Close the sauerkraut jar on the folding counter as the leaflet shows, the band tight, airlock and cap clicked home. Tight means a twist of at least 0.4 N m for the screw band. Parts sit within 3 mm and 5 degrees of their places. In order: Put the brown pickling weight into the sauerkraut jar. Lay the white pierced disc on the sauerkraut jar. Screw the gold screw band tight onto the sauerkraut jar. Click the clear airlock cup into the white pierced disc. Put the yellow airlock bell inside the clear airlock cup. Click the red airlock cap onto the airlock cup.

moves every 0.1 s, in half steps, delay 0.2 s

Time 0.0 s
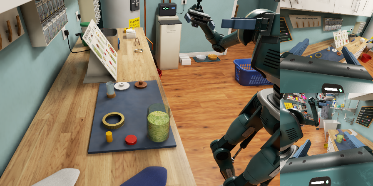C532 R567560496493507401404472505110e622609566 L556532391415507552553517583110e599596330

hold
B502502500
B506507500
B512513500
B518519500
B523525500
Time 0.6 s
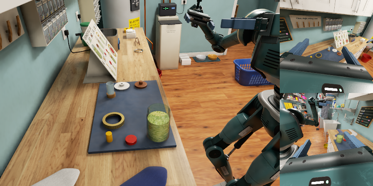C532 R566559495493507401404472505110e621609565 L555532389415507552553517583110e598596329

B527530500
B530533500
B532535500
B532535500
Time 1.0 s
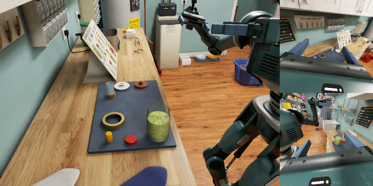C532 R556560483493507401404472505110e612609555 L545532377415507552553517583110e590596318

B531534500
B529532500
B526529500
B522524500
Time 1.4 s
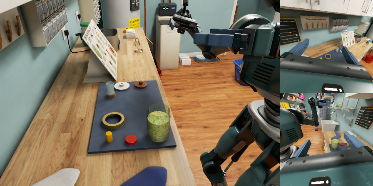C532 R543560467493507401404472505110e599609539 L532532362415507552553517583110e577596303

B517518500
B511512500
B505506500
hold
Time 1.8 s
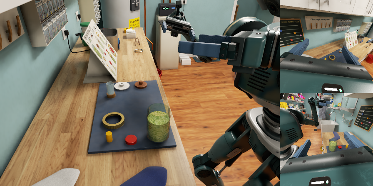C532 R534560457493508401404472505110e589609527 L523532351415507552553517583110e567596290

hold
hold
hold
hold
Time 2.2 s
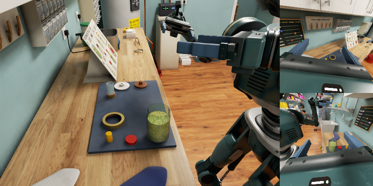C532 R535559457493507401404472505110e589609527 L523532351415507552553517583110e566596290

hold
R498504502502506496460 L486508507500506498500
R494508504506514492460 L469522514502516496500
R485518509509522487460 L456548523504526494500
R475532514513530483460 L450572531504532494500
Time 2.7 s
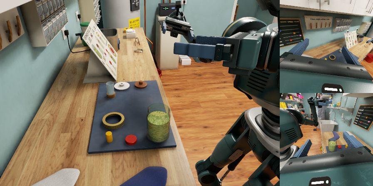C532 R534560457490509401404474507101e590609527 L521533352417508555555516582110e566597291

R460558530517538477460 L456596533504536492500
R445582543520546473467 L468614532504536492500e543594553
R439598552518546473500 L484624527504534492500e555590553
R434604556518544475500 L496626526504532492500e563578548
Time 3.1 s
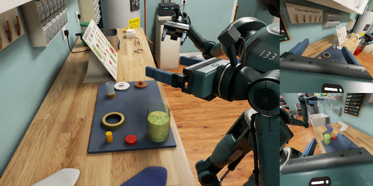C532 R527569462469522407405486529065e597608529 L512550358433510574574510566110e569612299

R434606560517542477500 L507626522502530494500e568564542
R436606560517540477500 L517624521502528494500e568554540
R436606560518542475500 L525618520502528494500
R438606558520542475500 L527606518502526494500
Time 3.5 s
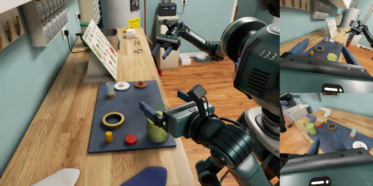C532 R514591474447540425417497556046e606608529 L512576363453509588588505547110e582629309

R442602557520544473500 L521576511500518496500
R449592553520546473500 L516546507500510498500
R463566540518542475500 L508524504500506498500
R478540527515536481500 L504514502500504498500
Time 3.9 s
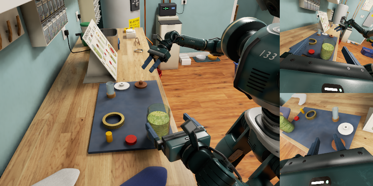C532 R501614486437560450439502579046e606603532 L516596366467509594594501533110e594636315

R489520515511524487500 L502506502
R498508508506514492500
R500504504502508494500 L500500500
R500502500502504496500
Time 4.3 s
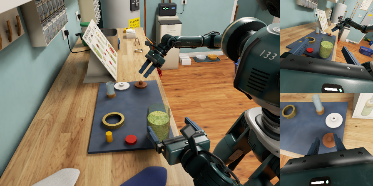C532 R497621492437572471458500591046e601594536 L517598367470509595595500530110e596637316

hold
R500500500 L500500500
hold
hold
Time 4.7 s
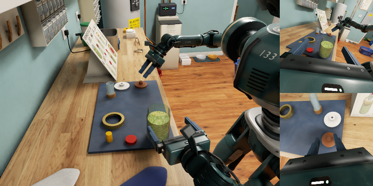C532 R497622492437573474461499592046e600592536 L517598367470509595595500531110e596637316

hold
R492516500500502500500
R486530497
R484536497
R486538497
R490536499
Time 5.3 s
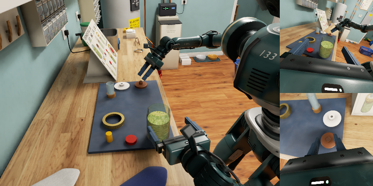C532 R495626492437573475462499592046e599593536 L517598367470509595595500531110e596637316

R494528500
R498516500500502500500
hold
hold
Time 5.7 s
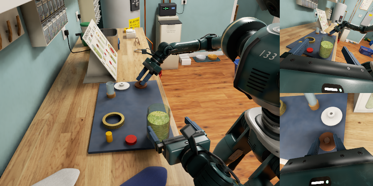C532 R493633492437573475462499592046e597596534 L517598367470509595595500531110e596637316

R500500500500500500468
hold
hold
hold
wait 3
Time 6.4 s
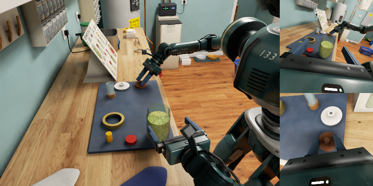C532 R493633492437573475463499593044e597597534 L517598367470509595595500531110e596637316

hold
hold
hold
hold
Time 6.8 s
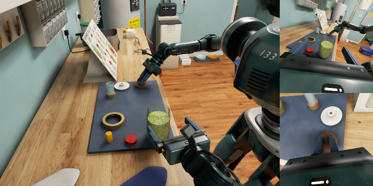C532 R493633492437573475463499593019e597597534 L517598367470509595595500531110e596637316

R500500500500500500493
R500500500500500500504
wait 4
R500484494
R503468484500496500500
R509458456500492500500
R515458427500488500500
R518456407500484500500
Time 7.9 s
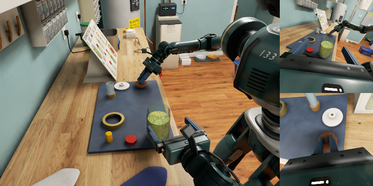C532 R493629489437573474461499592019e596596535 L517598367470509595595500531110e596637316

R518454401498482500500
R518450401498484500500
R520448401500484500500
R520448403500484500500
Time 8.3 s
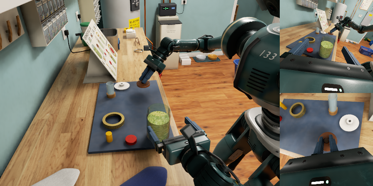C532 R496621472440573468452499588019e589599532 L517598367470509595595500531110e596637316

R518450403500482500500
R518450401500482500500
R520452401500484500500
R520456399498484500500
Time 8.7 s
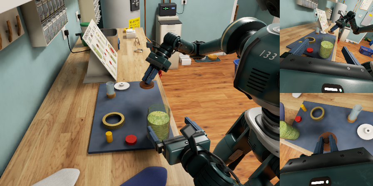C532 R501608448445574461441499581019e568605521 L517598367470509595595500531110e596637316

R520460397498482500500
R520468395498482500500
R520474395500482500500e431500414
R520484395500482500500e443502412
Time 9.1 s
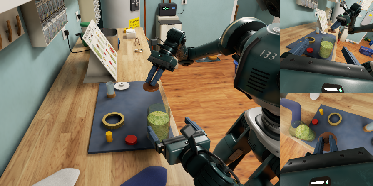C532 R504600429450574455433500574019e555606510 L517598367470509595595500531110e596637316

R520494401498484500500
R515502427498488502500
R509502456498492502500
R505502476
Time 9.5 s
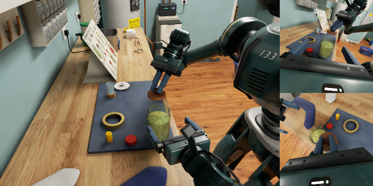C532 R509597407456574449424500565019e542606491 L517598367470509595595500531110e596637316

R503502486500498500500
hold
R500500498
hold
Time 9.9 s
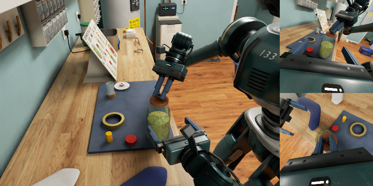C532 R510598400457573447422499562019e540606487 L517598367470509595595500531110e596637316

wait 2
R500500492
R499500484
R497502480
R497506480
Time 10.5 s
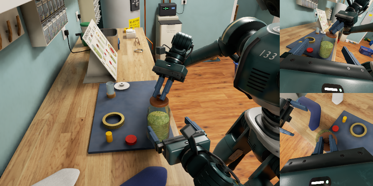C532 R510598399458573447421499562019e540606486 L517598367470509595595500531110e596637316

R499506484
R499506490
R500506494
R500508496
